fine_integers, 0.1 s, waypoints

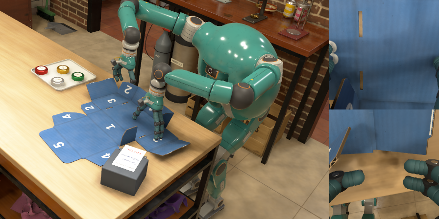R 502 -218 833, 8 -1 -100, 0 -100 1, 46, tips 0 -32 130, 12 31 130, -12 31 131. L 593 69 817, 17 1 -99, 1 -100 -1, 126, tips 0 75 145, 12 -74 146, -12 -76 146. Base. Camera 1459 980 1716, -61 -58 -54, -75 64 15
50205,-21825,83256,31325,65,1214,4555,0,-3205,12979,1151,3069,13046,-1152,3052,13088,59258,6932,81730,-31205,-139,-2672,12610,0,7513,14540,1152,-7425,14632,-1151,-7558,14586,0,0,0

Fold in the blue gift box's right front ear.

54985,-18441,84841,31285,274,105,4574,0,-3207,12960,1151,3103,13056,-1152,3086,13100,59198,6987,80897,-31205,-93,-2637,12610,0,7424,14598,1151,-7415,14639,-1152,-7185,14772,6,4,4
